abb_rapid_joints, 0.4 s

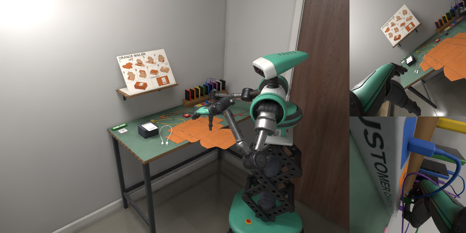R joints 54 40 -33 41 -23 -71 20, 531 -691 905, -50 -75 -43, 82 -57 6, 3, tips 17 34 106, 18 59 108, 7 45 63, -10 43 55, -22 42 50. L joints 7 48 45 132 85 -96 -6, 370 342 1129, 24 -13 -96, -84 46 -27, 96, tips 15 12 123, 21 -106 124, 4 -106 125, -13 -107 122, -28 -104 102. Torso joints 273. Base. Camera -9 1571 1763, 37 -83 -42, -92 -39 -4
T_ROB_R: MoveAbsJ [54.0,40.2,-33.4,40.8,-22.7,-70.7,20.3], vmax, fine, tool0;
T_ROB_R: g_MoveTo 3.3;
T_ROB_R: Set_thumb [16.8,33.7,106.2];
T_ROB_R: Set_index [18.1,59.3,108.2];
T_ROB_R: Set_middle [6.7,44.8,62.6];
T_ROB_R: Set_ring [-10.5,43.3,55.4];
T_ROB_R: Set_little [-22.4,41.6,50.3];
T_ROB_L: MoveAbsJ [7.1,47.9,44.7,132.2,85.1,-96.3,-6.3], vmax, fine, tool0;
T_ROB_L: g_MoveTo 96.0;
T_ROB_L: Set_thumb [15.1,12.0,123.1];
T_ROB_L: Set_index [21.1,-105.7,124.2];
T_ROB_L: Set_middle [4.0,-106.2,125.3];
T_ROB_L: Set_ring [-12.5,-106.9,121.5];
T_ROB_L: Set_little [-28.1,-104.4,102.2];
Set_torso [272.6];
Set_base [0.0,0.0,0.0];

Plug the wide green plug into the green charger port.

T_ROB_R: MoveAbsJ [54.2,39.8,-33.5,39.7,-22.9,-70.2,20.5], vmax, fine, tool0;
T_ROB_R: g_MoveTo 0.0;
T_ROB_R: Set_thumb [19.7,49.9,98.1];
T_ROB_R: Set_index [21.7,44.4,99.2];
T_ROB_R: Set_middle [6.6,44.8,62.5];
T_ROB_R: Set_ring [-9.8,42.7,55.7];
T_ROB_R: Set_little [-21.5,41.7,51.2];
T_ROB_L: MoveAbsJ [7.2,48.0,44.5,132.2,85.1,-96.2,-6.2], vmax, fine, tool0;
